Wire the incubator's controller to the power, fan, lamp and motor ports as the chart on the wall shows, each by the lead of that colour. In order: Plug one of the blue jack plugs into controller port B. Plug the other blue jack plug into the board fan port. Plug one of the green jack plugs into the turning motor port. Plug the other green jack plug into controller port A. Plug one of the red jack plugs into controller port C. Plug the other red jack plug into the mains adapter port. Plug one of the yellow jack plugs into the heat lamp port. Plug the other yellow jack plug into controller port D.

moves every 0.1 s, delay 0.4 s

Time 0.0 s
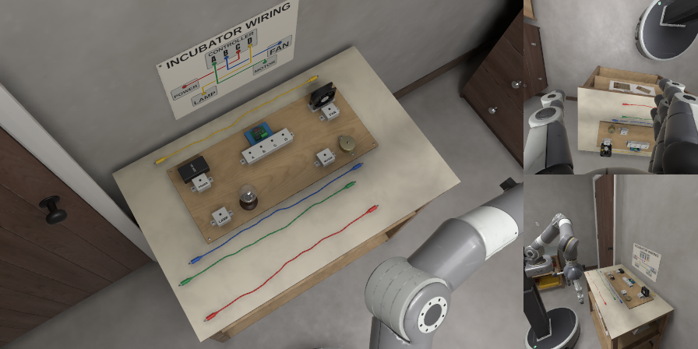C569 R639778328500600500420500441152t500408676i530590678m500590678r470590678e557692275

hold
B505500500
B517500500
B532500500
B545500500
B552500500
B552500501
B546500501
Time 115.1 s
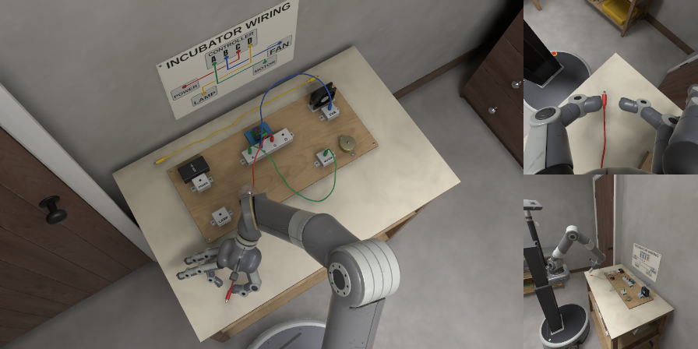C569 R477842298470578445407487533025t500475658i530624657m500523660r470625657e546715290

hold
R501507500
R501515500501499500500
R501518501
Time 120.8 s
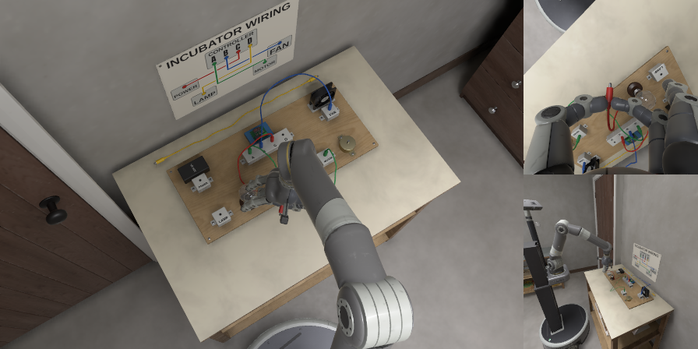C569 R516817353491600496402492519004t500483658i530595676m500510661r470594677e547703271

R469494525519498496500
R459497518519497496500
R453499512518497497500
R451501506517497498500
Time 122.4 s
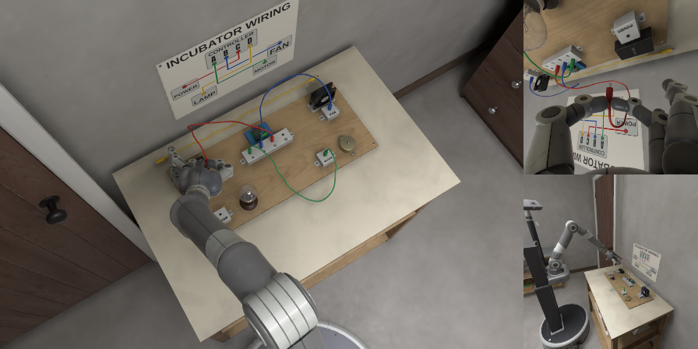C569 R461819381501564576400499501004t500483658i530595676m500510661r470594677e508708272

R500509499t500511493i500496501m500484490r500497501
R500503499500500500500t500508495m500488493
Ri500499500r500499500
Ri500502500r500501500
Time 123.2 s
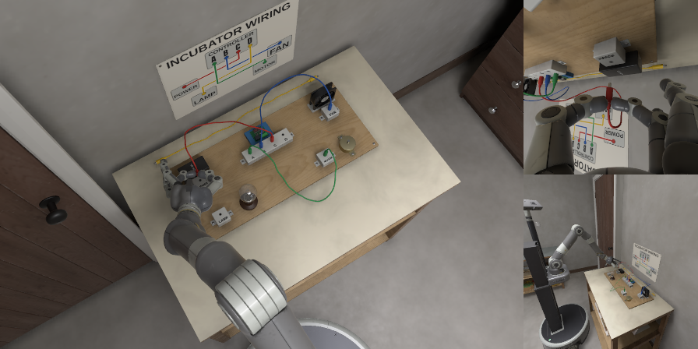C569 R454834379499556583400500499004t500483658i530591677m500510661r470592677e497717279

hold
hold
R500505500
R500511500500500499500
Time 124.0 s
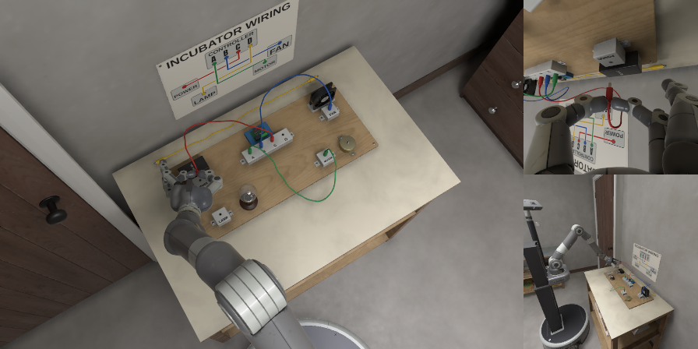C569 R454834379499556583400500499004t500483658i530594676m500510661r470593676e497717279

R500508500
R499506500
R500505500
R500504499
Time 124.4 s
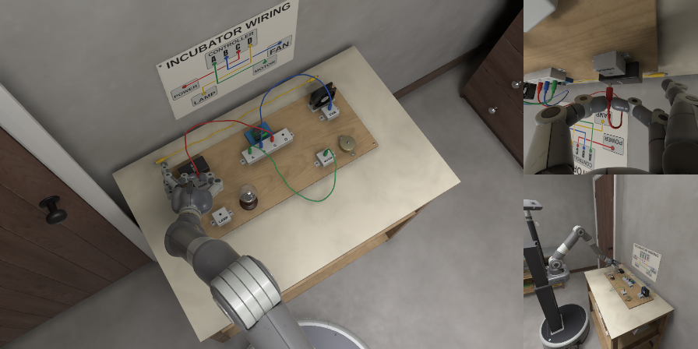C569 R454840379500556583400501499004t500483658i530594676m500510661r470593676e495720281

R500503499
R500503500
R500503500
R500503500t500509494m500487493r500501500
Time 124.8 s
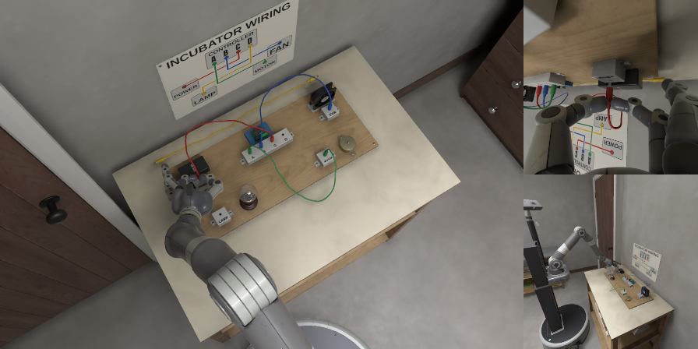C569 R454843379500556583400502499004t500483658i530594676m500510661r470593676e493722283

R500504500t500510493i500501500m500485491
R500504500t500512492m500482489
R501505500t500513491m500480487
R501506500t500515490m500478485
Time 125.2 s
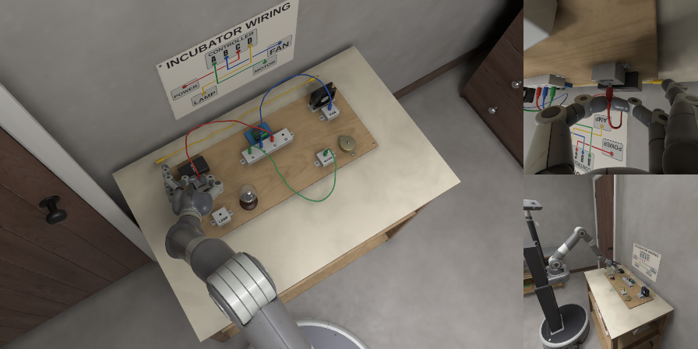C569 R454844379500556583400502499004t500483658i530594676m500510661r470593676e493723283

R501507500t500516489m500476483
R500507500
R500508500
R500509500m500476484
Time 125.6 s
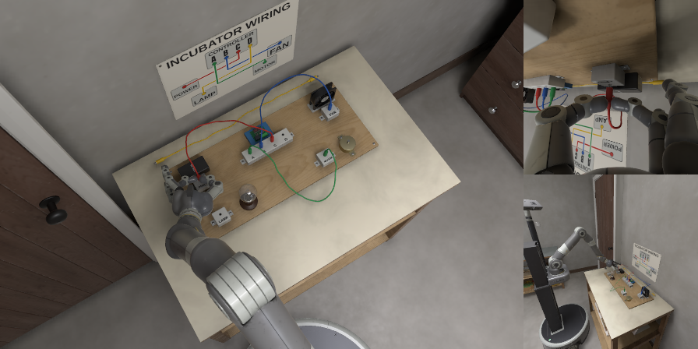C569 R454844379500556583400502499004t500483658i530595676m500510661r470595676e492723283

R501510499
R501509500
hold
R500506500
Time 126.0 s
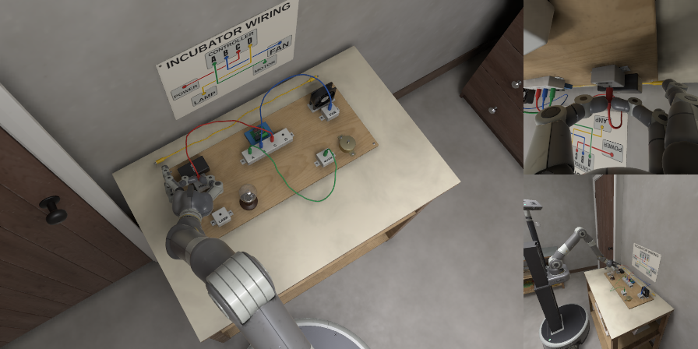C569 R454845379500556583400502499004t500483658i530595676m500511661r470595676e492724284

hold
hold
hold
hold
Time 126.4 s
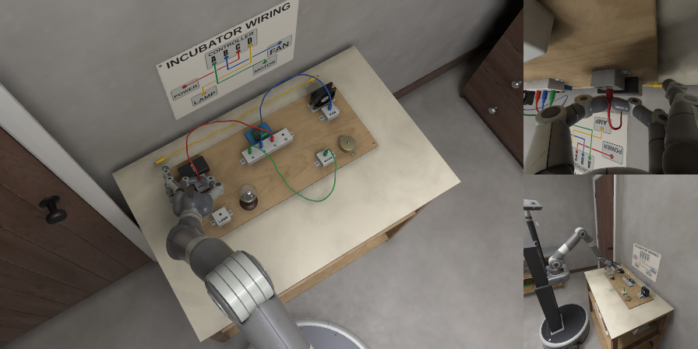C569 R454846379500556583400502499004t500483658i530595676m500511661r470595676e492725284

R500502500t500508495m500487493
R500501500500500500500t500499500m500499500
Rt500498500m500502500
R501499499t500497500m500503500
R501492494500499500500t500496500m500505500
R501482487499498500500t500492500i500508496m500510500r500509496
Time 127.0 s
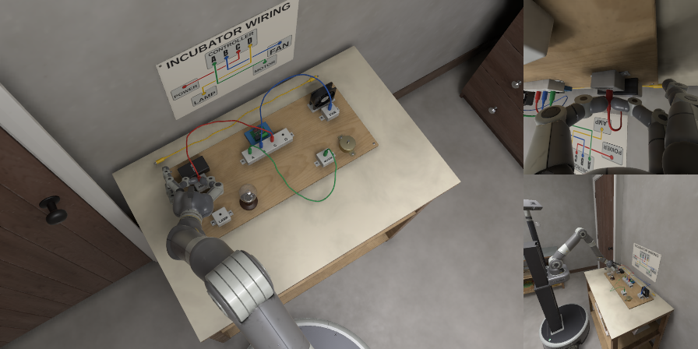C569 R454847379500556583400502499004t500483658i530595676m500510661r470595676e492725284

R502473480497495500500t500486500i500517491m500517499r500517491
R504469477495491500500t500487501i500522486m500516499r500520488
R506472479493487500500t500492501i500519487r500519487
R506478481491485500500i500512491m500504500r500513490
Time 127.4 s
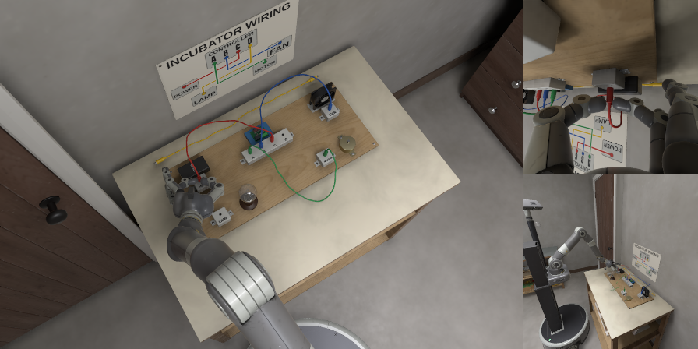C569 R454845377499556583400502498011t500480658i530595676m500514661r470595676e492723283

R503484484490484499500t500499500i500507494r500508493
R501488487490484499500i500503497r500503497
R497492493491484498500i500503498r500505496
R493495499491484498500i500505496r500503497
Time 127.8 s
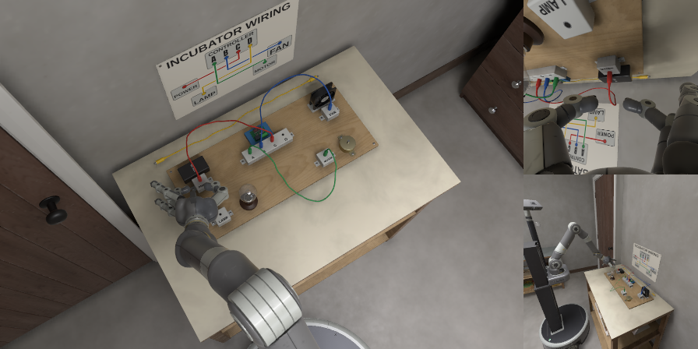C569 R456832368487563577402501482039t500468658i530619662m500530660r470618662e503711274

R488498506491484497500i500503497r500504496
R483499512491483497500
R478501519491483497500
R475503526492484496500
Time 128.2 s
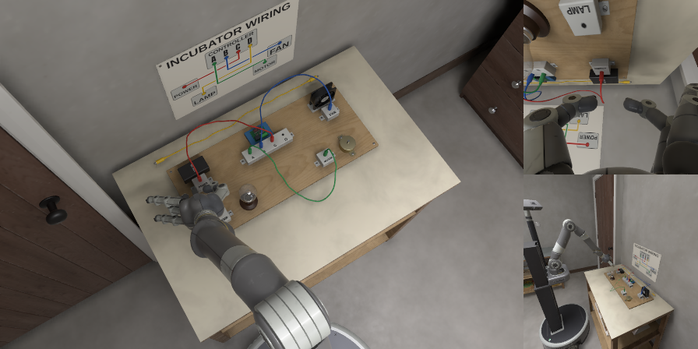C569 R455828363472573563409500459040t500467658i530622659m500531660r470622659e514704268

R471505532493484495500e474527529
R470507536493485495500
R472509537494486495500
R473510535495487496500
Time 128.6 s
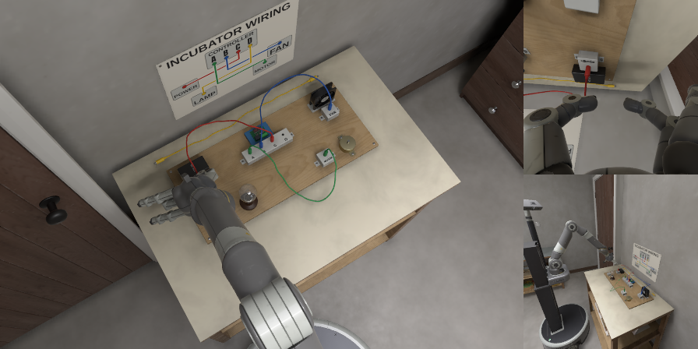C569 R446828369462581544422497438040t500467658i530624657m500531660r470624657e508707270

R475511531496489496500
R479513527497490497500
R480514524497490497500
R484517522498491497500
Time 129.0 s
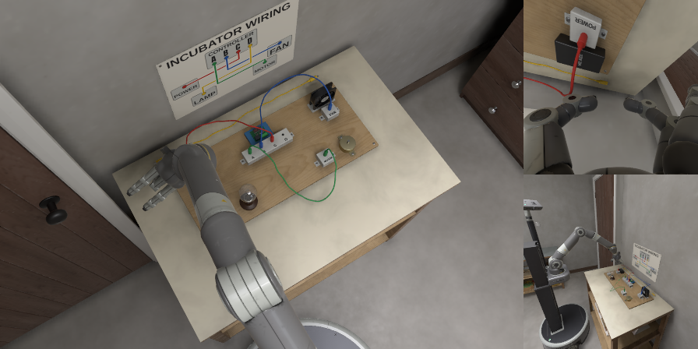C569 R434832384461588526437496422040t500467658i530624657m500531660r470625657e496721284

R487524517498492497500
R491525511499494498500
R496521506500497500500
R499512502
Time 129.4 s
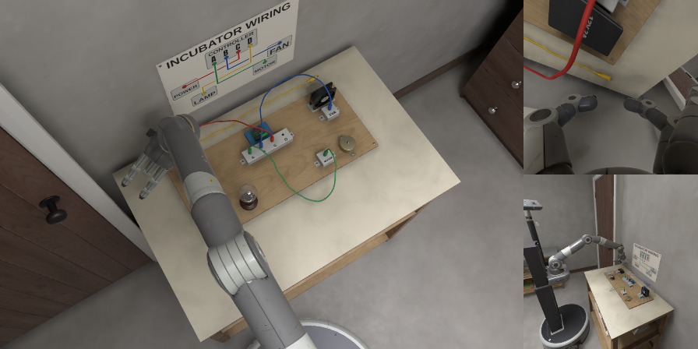C569 R425838395464592515450494413040t500467658i530624657m500531660r470625657e490741298

hold
hold
hold
R500500500
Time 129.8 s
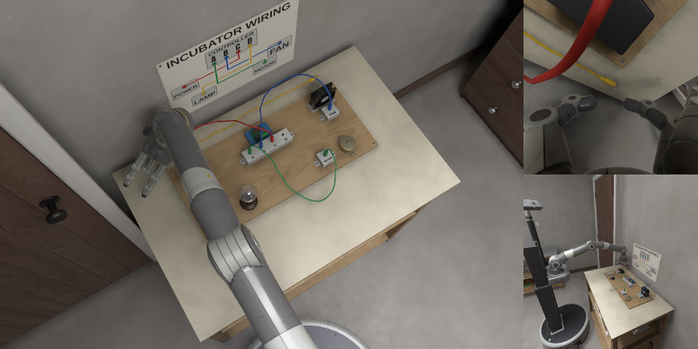C569 R422848399465593510457494410040t500467658i530624657m500531660r470625657e488759306

R496502497
R489505493500499499500
R486509492
R490513494e496506500
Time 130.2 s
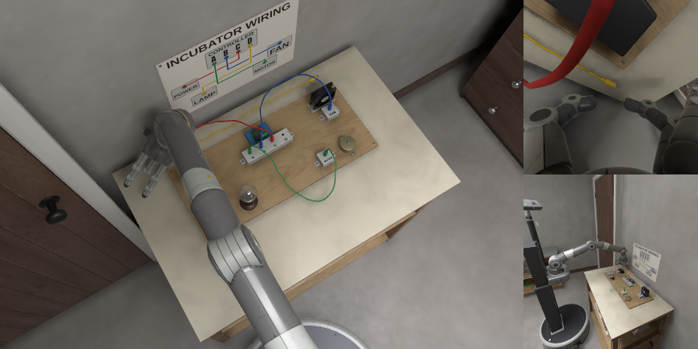C569 R422848399465593511457494410040t500467658i530624657m500531660r470625657e488759306

R497513498e500505502
R505511503
R510509506
R512506507
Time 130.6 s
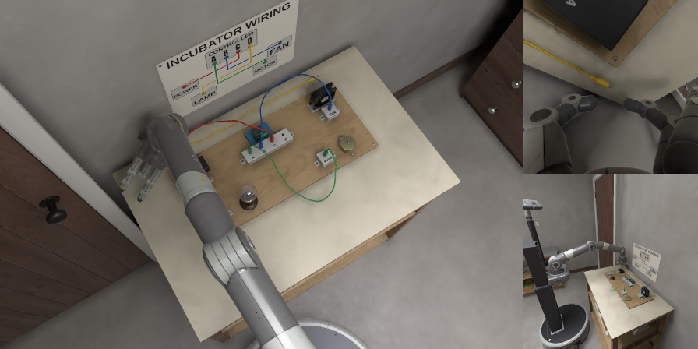C569 R418850397466593510458494410040t500467658i530624657m500531660r470625657e485760305

R510506506
R504509503
R500510500
R500508500
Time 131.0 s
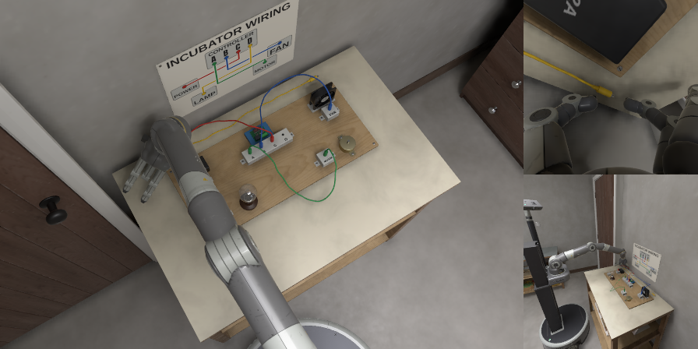C569 R420856398466593510458494410040t500467658i530624657m500531660r470625657e486763306

R500505500
hold
hold
hold
